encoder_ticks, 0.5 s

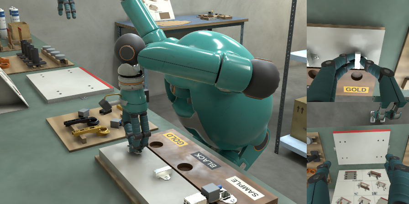R joints 28 147 13 60 -41 115 89, 422 -439 291, 0 0 -100, 0 100 0, 126, tips 0 -75 146, 12 74 147, -12 74 147. L joints 121 89 -69 98 -75 102 -52, 517 338 50, 0 0 -100, -2 -100 0, 9, tips 0 13 145, 12 -14 146, -12 -14 146. Torso joints 302. Base. Camera 867 1034 447, -47 -81 -35, -86 51 -2
2367,3718,2193,2734,1583,3359,3066,126,0,-75,146,12,74,147,-12,74,147,3428,3064,1266,3161,1195,3212,1451,9,0,13,145,12,-14,146,-12,-14,146,302,0,0,2048

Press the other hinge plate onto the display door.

2359,3721,2196,2729,1586,3358,3064,126,0,-75,146,12,74,147,-12,74,147,3400,3067,1261,3175,1185,3181,1450,0,0,-9,134,12,4,138,-12,3,138,302,0,0,2048
